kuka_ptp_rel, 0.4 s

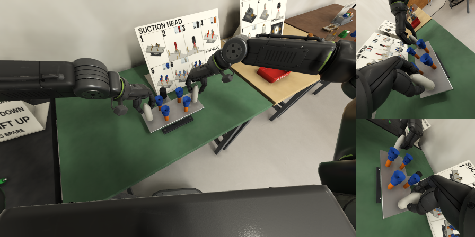R joints 101 47 -106 104 110 -45 -23, 504 -98 125, -1 2 -100, 32 95 1, 20, tips 13 21 105, 20 55 106, 5 53 105, -8 36 47, -18 35 43. L joints 111 53 -113 132 72 -46 39, 419 88 136, 0 0 -100, -65 76 0, 19, tips 13 -20 104, 20 -53 105, 6 -49 105, -8 -36 47, -18 -35 43. Torso joints 703. Base. Camera 123 -4 510, 54 -4 -84, -7 -100 0

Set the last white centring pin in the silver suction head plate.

R: GRIP(4.9)
L: PTP_REL {A1 -1.33, A2 -0.18, A3 -0.35, A4 -0.23, A5 -1.86, A6 0.48, A7 0.60}
L: GRIP(4.0)
